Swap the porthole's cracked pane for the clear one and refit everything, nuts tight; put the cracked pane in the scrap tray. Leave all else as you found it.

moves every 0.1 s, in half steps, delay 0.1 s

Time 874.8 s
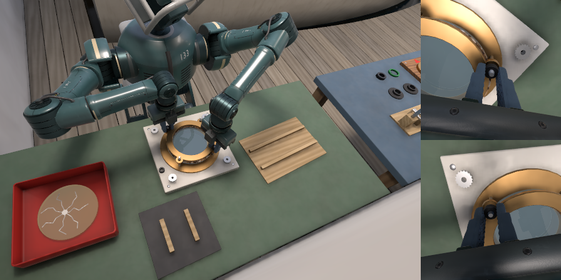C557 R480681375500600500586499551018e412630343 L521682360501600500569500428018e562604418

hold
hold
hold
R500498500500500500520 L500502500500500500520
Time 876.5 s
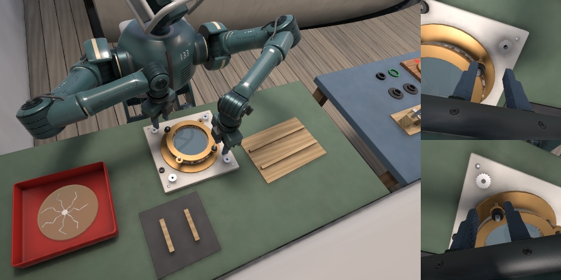C557 R472676377501600500549500587038e408631343 L528676357501600501539500408038e566606419

R467530511501430502500e481534495 L535530488500550500500
R483534506500462500500e488528496 L517532494499526498500
R495528503500486500500e498518497 L506524499499510498500
R498516501 L502512499
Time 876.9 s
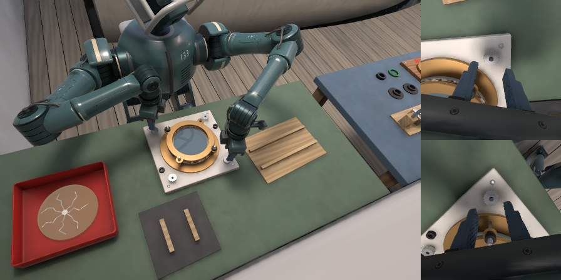C557 R467682380500600500509500600038e403638342 L534682355501600500509500400038e571612418

R500504500
hold
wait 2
R500510500 L498510501
R500520500 L498520501
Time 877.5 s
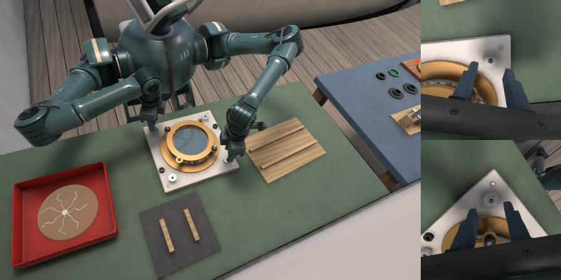C557 R467683380500600501509499600038e403639342 L534683355501600500509500400038e571612418

R498534501 L500536500
R500542500 L499544498
R500542500 L499542498
R500534500 L497534499
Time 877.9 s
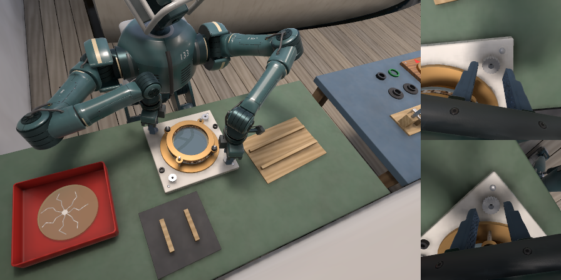C557 R467689380500600501509500600038e403642341 L534689355501600500509500400038e572615416

R500522500 L500522500
R500514500 L500514500
R500506500 L500506500
hold
